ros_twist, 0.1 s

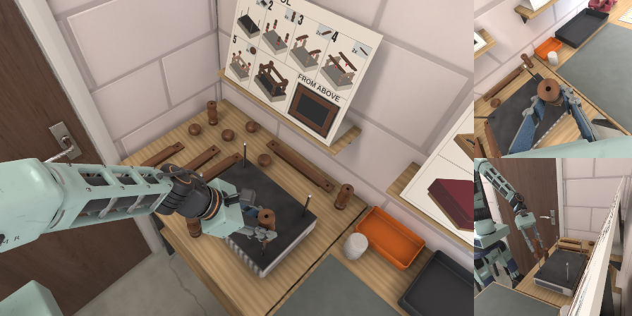R 544 -94 253, 56 -33 -76, -52 -85 -1, 36. Base. Camera 274 -297 924, 42 46 -79, 73 -68 -1

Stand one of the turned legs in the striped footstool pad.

twist: {linear: {x: -0.004, y: 0.005, z: -0.026}, angular: {x: 0.00, y: 0.00, z: 0.00}}
gripper: {position: 0.026}
cmd_vel: {linear: {x: 0.000, y: 0.000}, angular: {z: 0.00}}
